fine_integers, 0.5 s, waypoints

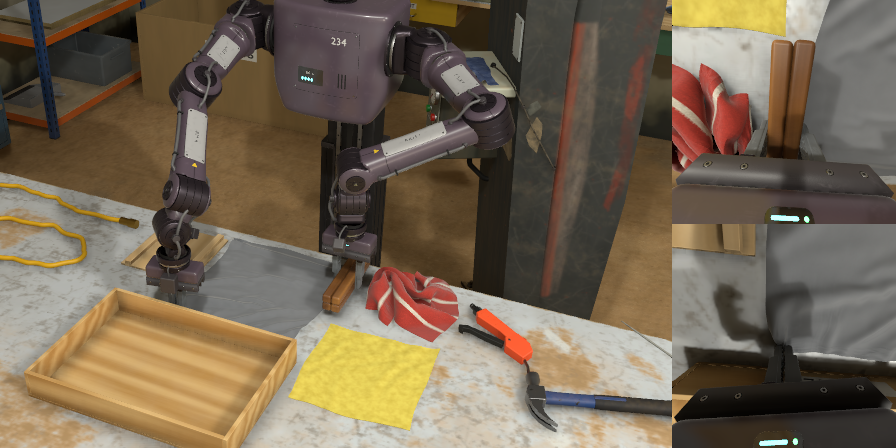R 632 -122 17, 0 0 -100, -17 98 0, 2. L 405 176 36, 0 0 -100, 0 -100 0, 40. Base. Camera 1833 669 1114, -80 -29 -53, -37 93 3
63246,-12207,1705,2719,-31269,9,229,40509,17553,3624,-31382,50,-48,3957,0,0,0

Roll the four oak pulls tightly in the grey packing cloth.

63240,-12211,1696,2712,-31274,-5,396,42332,14406,3965,-31119,-4136,13,3372,1,-3,2
